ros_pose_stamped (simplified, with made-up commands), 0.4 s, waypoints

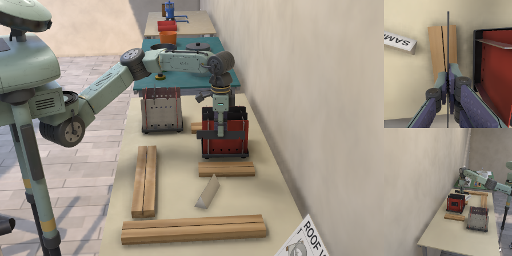R 709 -216 160, 1 0 -100, 57 82 0, 1. Base. Camera -16 -1260 805, 45 77 -45, 86 -51 -2
pose: {position: {x: 0.7094, y: -0.2160, z: 0.1596}, orientation: {x: 0.299, y: 0.954, z: -0.001, w: 0.004}}
gripper: {position: 0.0015}
base: {forward: 0.0000, left: 0.0000, turn_left: 0.000}

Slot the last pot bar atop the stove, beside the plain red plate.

pose: {position: {x: 0.6881, y: -0.1463, z: 0.2136}, orientation: {x: 0.409, y: 0.912, z: -0.001, w: 0.002}}
gripper: {position: 0.0000}
base: {forward: 0.0003, left: 0.0002, turn_left: 0.000}
